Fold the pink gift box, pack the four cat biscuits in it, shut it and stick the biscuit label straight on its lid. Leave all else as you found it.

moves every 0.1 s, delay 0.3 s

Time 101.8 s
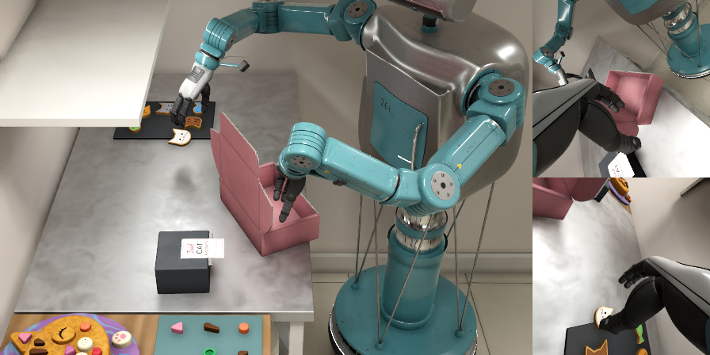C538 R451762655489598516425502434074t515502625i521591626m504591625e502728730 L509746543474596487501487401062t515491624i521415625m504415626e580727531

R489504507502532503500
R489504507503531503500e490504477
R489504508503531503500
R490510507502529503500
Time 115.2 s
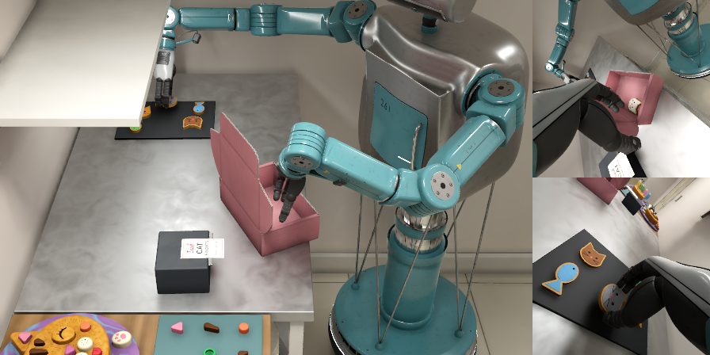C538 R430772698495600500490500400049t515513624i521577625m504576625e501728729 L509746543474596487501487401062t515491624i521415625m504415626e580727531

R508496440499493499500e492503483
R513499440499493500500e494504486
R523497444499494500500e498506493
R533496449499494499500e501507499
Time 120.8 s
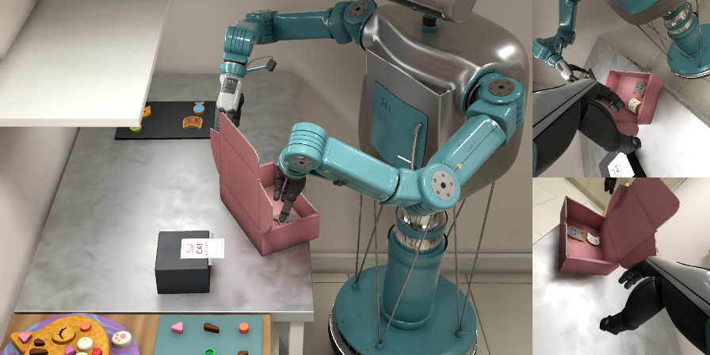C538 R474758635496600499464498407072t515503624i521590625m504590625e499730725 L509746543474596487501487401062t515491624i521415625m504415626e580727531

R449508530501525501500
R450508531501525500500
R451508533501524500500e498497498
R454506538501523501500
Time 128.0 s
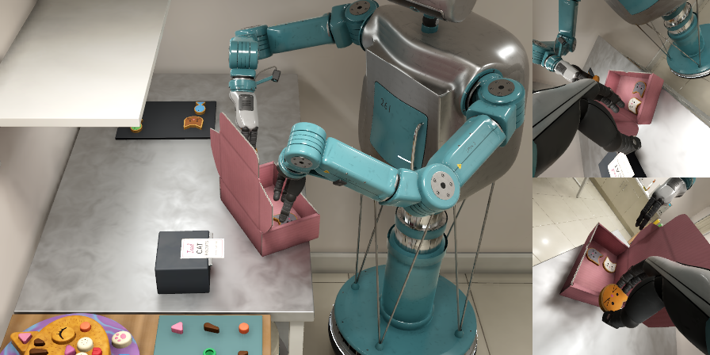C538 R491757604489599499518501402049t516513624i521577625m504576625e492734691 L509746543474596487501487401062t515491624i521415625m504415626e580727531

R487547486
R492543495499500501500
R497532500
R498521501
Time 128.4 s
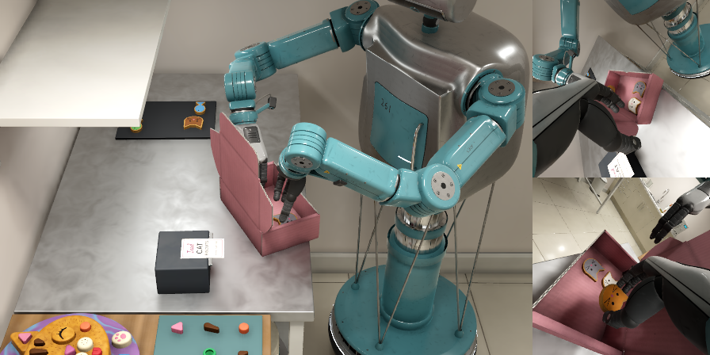C538 R491770587489599497533501406048t515513624i521577625m504576625e495740679 L509746543474596487501487401062t515491624i521415625m504415626e580727531

R499510501
hold
hold
R500500500t500506500i500497500m500498500
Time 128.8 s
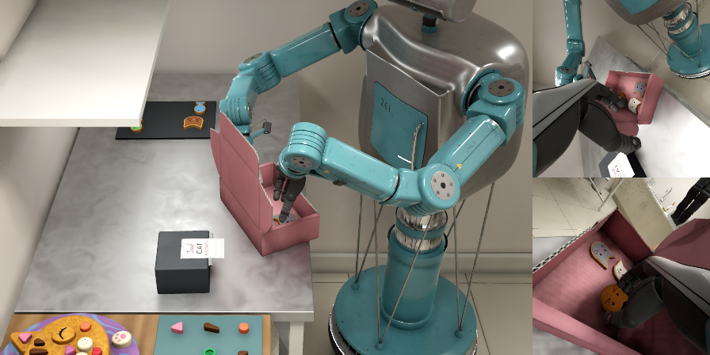C538 R490783587488599496533500406048t515513624i521577625m504576625e497744680 L509746543474596487501487401062t515491624i521415625m504415626e580727531

Rt499500500i500499500m500499500
R500499500t500499500i500501500m500501500
Rt500499500i500502500m500502500
R500498499t500499500i500503500m500503500
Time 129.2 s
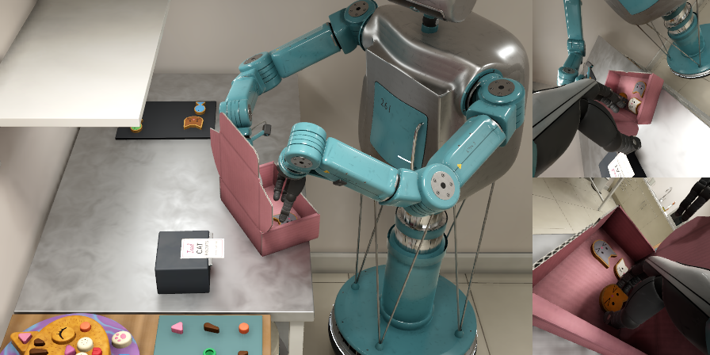C538 R490783587488599496533500406049t515513624i521577625m504577626e497744680 L509746543474596487501487401062t515491624i521415625m504415626e580727531

R500497499t500498500i500503500m500503500
R501495499t500493500i500508500m500510500
R502491499t500492500i500510500m500511500
R506477500e495488500
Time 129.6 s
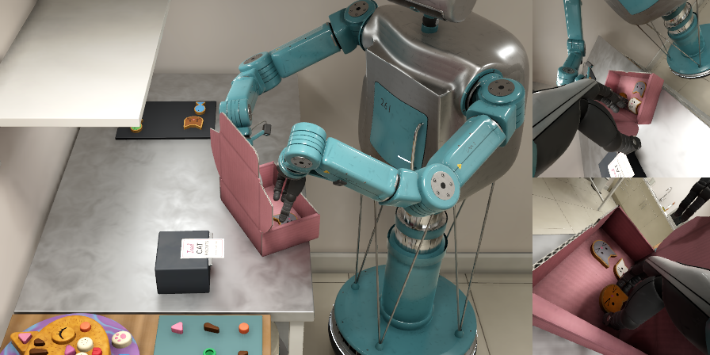C538 R490782587488599496533500406054t515511624i521580625m504580626e497744679 L509746543474596487501487401062t515491624i521415625m504415626e580727531

R510463503e492482502
R511455511500503499500t500499500
R508455520500508498500
R499466533499516497500
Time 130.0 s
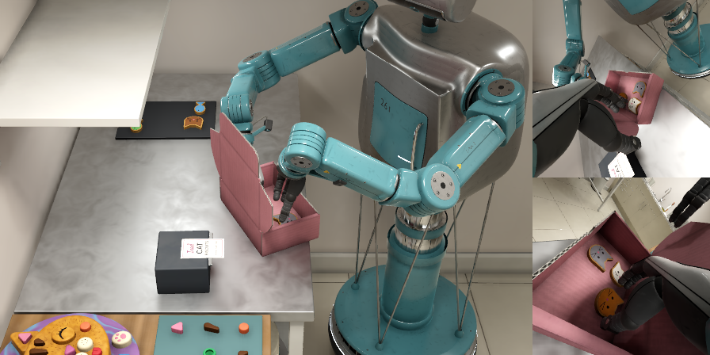C538 R491775586488599496533500406071t515504624i521590625m504590626e495740680 L509746543474596487501487401062t515491624i521415625m504415626e580727531

R490480545499523496500
R486490548499524496500
R486495544499522496500
R489498533499517497500
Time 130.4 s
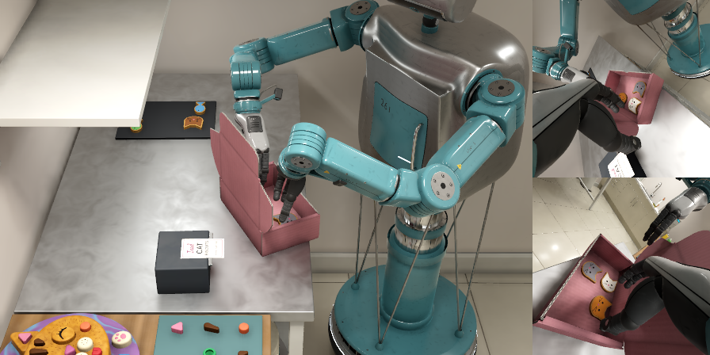C538 R493758597490599497516498401073t515503624i521590625m504591626e492735692 L509746542474596487501487401062t515491624i521415625m504415626e580727531

R493499522500512497500
R496499511
hold
hold
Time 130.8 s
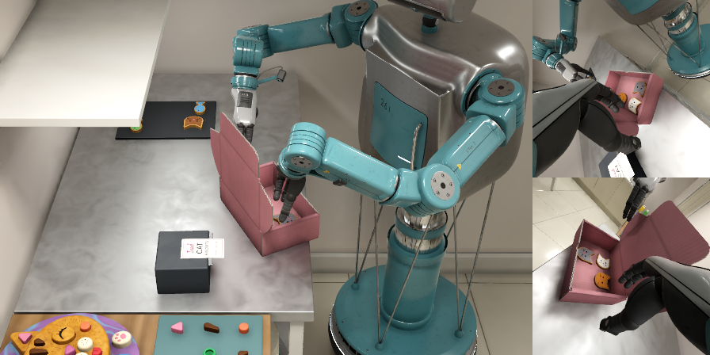C538 R488756614495600497487496401073t515503624i521590625m504591626e494734708 L509746543474596487501487401062t515491624i521415625m504415626e580727531

hold
B500501499
B497509495
B493523486
B489537478
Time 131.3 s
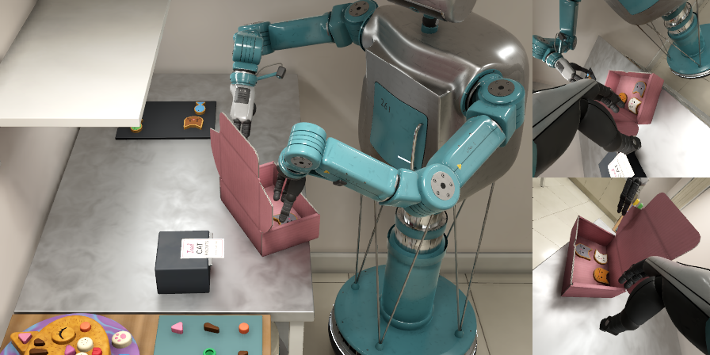C538 R487756616496600498484497401073t515503624i521590625m504591626e494734708 L509746543474596487501487401062t515491624i521415625m504415626e580727531

B486546473
B486546473
B488539477
B492525485
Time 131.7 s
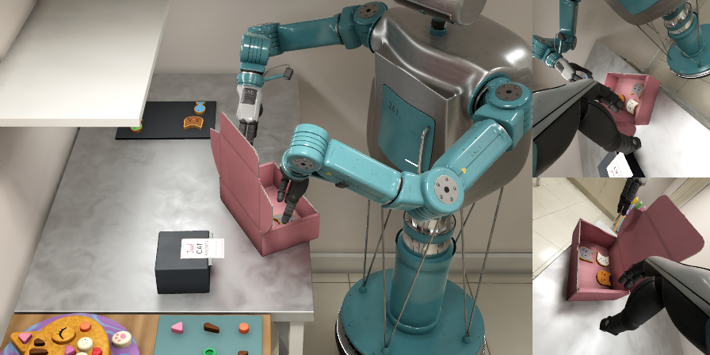C538 R495756614496600498479497402073t515503624i521590625m504591626e509734705 L513746540474596488496487401062t515491624i521415625m504415626e584727523

B497509494
hold
hold
hold
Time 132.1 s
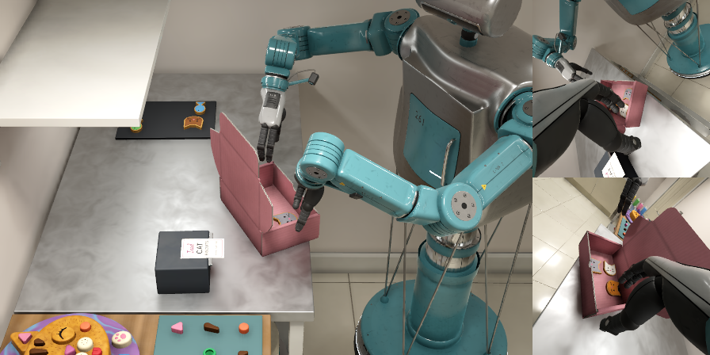C538 R505756610495600499473497404073t515503624i521590625m504591626e521734702 L519746535473596490490487401062t515491624i521415625m504415626e588727516

hold
hold
hold
R487502517500509500500
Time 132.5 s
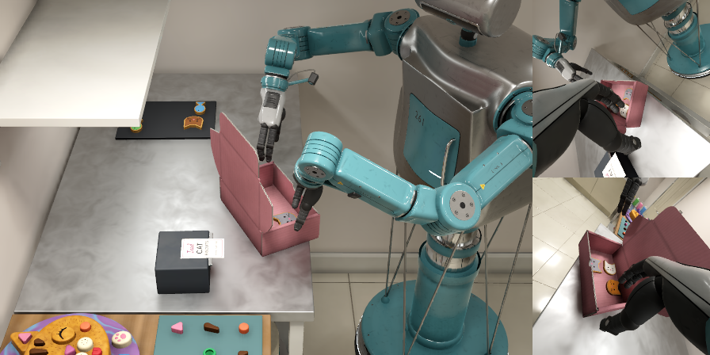C538 R504756611495600498473497404073t515503624i521590625m504591626e521734702 L518746536473596490490487401062t515491624i521415625m504415626e587727517

R474504534500519500500
R466506545500525500500
R463507548501526500500
R462506549501527500500
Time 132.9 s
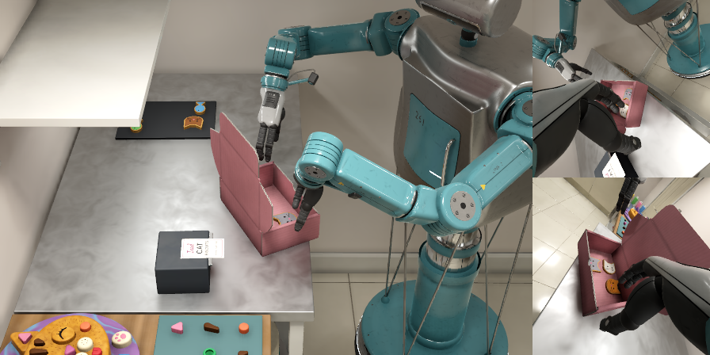C538 R500757616495600499465497407073t515503624i521590625m504591626e523733708 L518746535473596490490487401062t515491624i521415625m504415626e588727517

R462506549501527500500
R463506550501527500500
R462506550501527500500
R462507549501527500500
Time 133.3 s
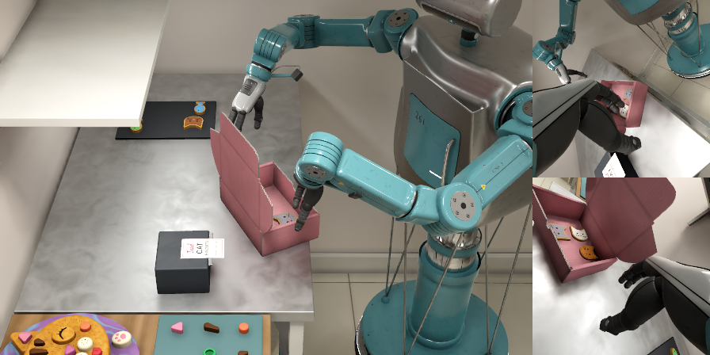C538 R484759636496600501431498427073t515503624i521590625m504591626e529731720 L518746536473596490490487401062t515491624i521415625m504415626e588727517

R462507549501527500500
R463506549501527500500e502495504
R464507548501527500500
R468515542501523500500
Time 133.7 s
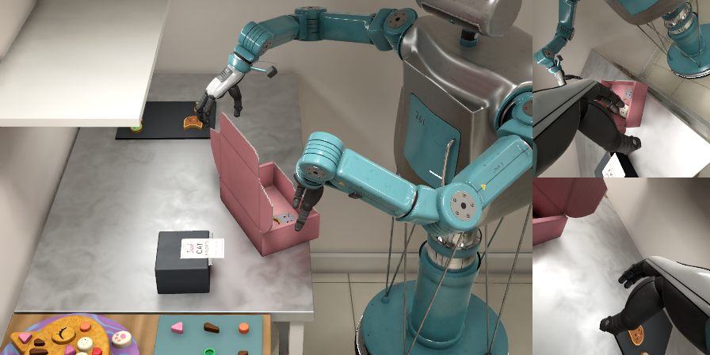C538 R468762658497600504408499460073t515503624i521590625m504591626e532729724 L518746536473596490490487401062t515491624i521415625m504415626e588727517

R474524533501518500500
R485527518501510501500
R495524505500504501500
R500515500
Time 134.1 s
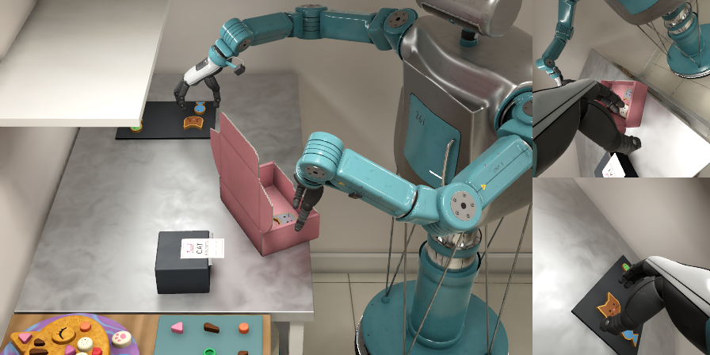C538 R453767677500600505400500496073t515503624i521590625m504591626e532729723 L518746536473596490490487401062t515491624i521415625m504415626e588727517

hold
hold
hold
R500511499500498500500t500504500i500496500m500497499
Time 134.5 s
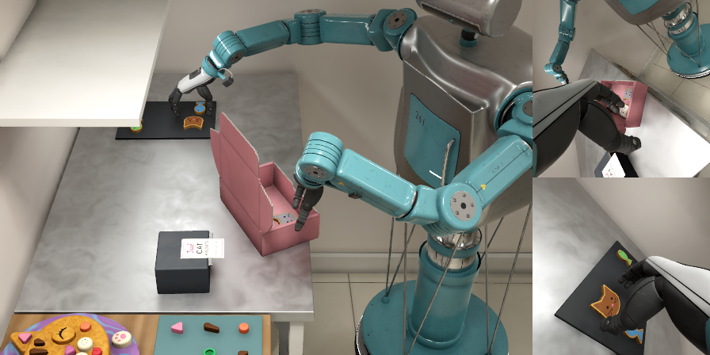C538 R450776680500600505400500502073t515503624i521590625m504591626e532732723 L518746536473596490490487401062t515491624i521415625m504415626e588727517

R499521499500497500500t500506500i500494500m500495499
R499519499t500506500i500494500m500495500
R499509500t500506500i500494500m500495500
R500503500t500505500i500494500m500495500
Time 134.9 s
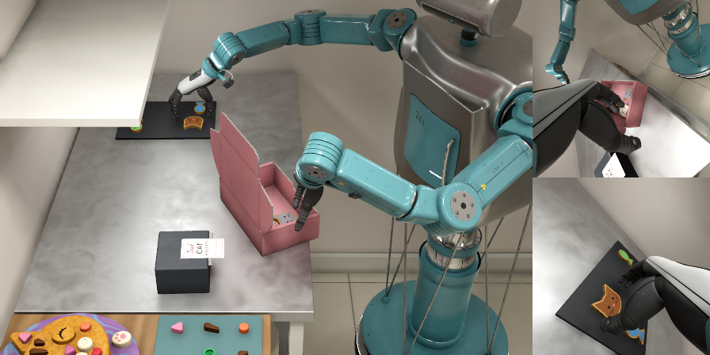C538 R450780680500600505400500500067t515506624i521587625m504588625e532733723 L518746536473596490490487401062t515491624i521415625m504415626e588727517

Rt500505500m500495500
Rt500505500i500495500m500495500
Rt500505500i500495500m500495500
Ri500495500m500495500
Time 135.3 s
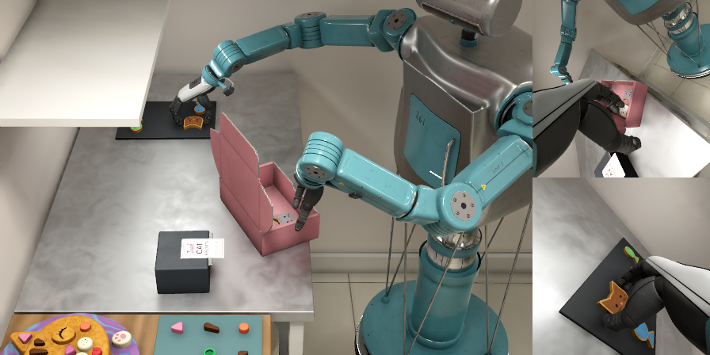C538 R450782680499600505400499499055t515511624i521581625m504582625e533734723 L518746536473596490490487401062t515491624i521415625m504415626e588727517

Rt501500500i500495500m500501500
Ri499500500m499500500
Rt501505500i500498500m500499500
Rt501510500i500496500m500497500
